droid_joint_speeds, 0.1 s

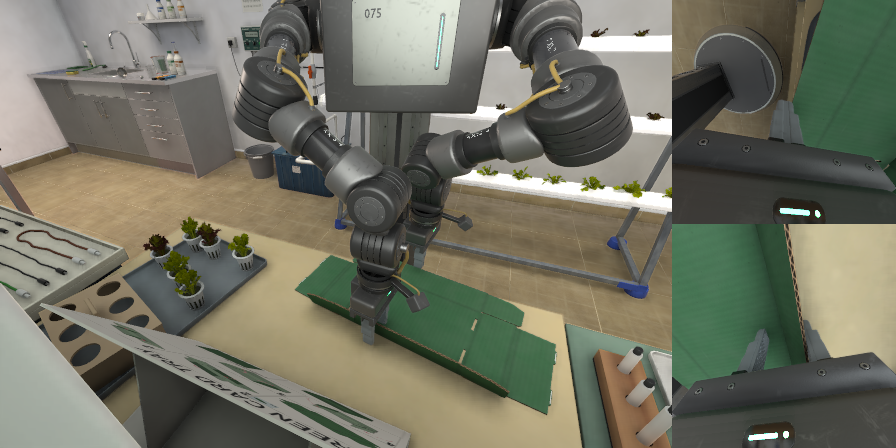R joints 79 -7 -120 66 -59 1 -83, 517 -4 19, 0 0 -100, 93 -36 0, 46. L joints 77 2 -127 117 -62 -28 91, 302 80 13, 0 0 -100, 93 -37 0, 0. Torso joints 822. Base. Camera 926 27 533, -81 -20 -55, -21 98 -4

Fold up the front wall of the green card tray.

[-0.02, 0.02, 0.03, 0.18, -0.02, -0.11, 0.13, 0.59, 0.01, 0.02, 0.02, -0.05, 0.02, 0.04, -0.07, 1.00, 0.000, 0.000, 0.000, 0.00]
